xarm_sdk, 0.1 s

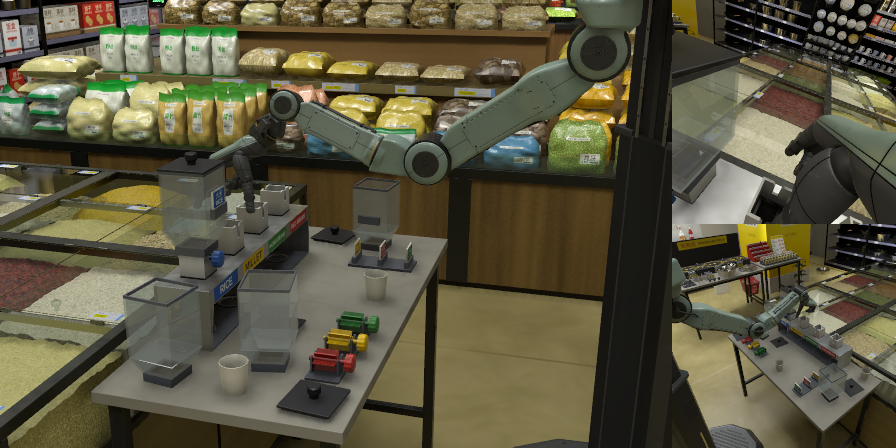R 783 -348 967, 17 27 -95, 83 -55 -1, 79, tips 19 -7 149, 24 122 150, 7 60 115, -14 48 80. Base. Camera 1031 1436 1512, -26 -91 -32, -96 28 -1
arm.set_servo_cartesian([783.0, -347.8, 966.6, -179.6, -18.9, 56.2])
arm.set_gripper_position(580)
arm.move_thumb(19.5, -6.8, 149.0)
arm.move_index(23.7, 121.6, 150.0)
arm.move_middle(6.5, 60.1, 114.9)
arm.move_ring(-13.8, 48.1, 80.0)
base.move(0.0, 0.0, 0.0)

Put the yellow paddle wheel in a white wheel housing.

arm.set_gripper_position(607)
arm.move_thumb(19.5, -13.3, 147.8)
arm.move_index(19.6, 125.4, 149.1)
arm.move_middle(7.6, 51.8, 95.3)
arm.move_ring(-13.8, 48.1, 79.7)
